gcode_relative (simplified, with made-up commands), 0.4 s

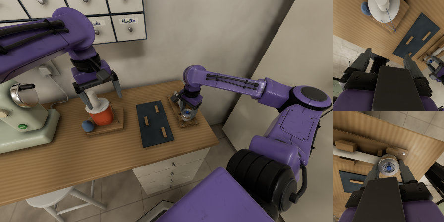R 412 -378 59, 0 0 -100, -99 -13 0, 59. L 516 -57 238, 0 0 -100, 0 -100 0, 94. Camera 115 -45 551, 55 -38 -75, -57 -82 0

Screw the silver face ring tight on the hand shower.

T1 G91 G1 X-0.4 Y0.3 Z-0.1 A0.0 B0.0 C0.0 S75.6
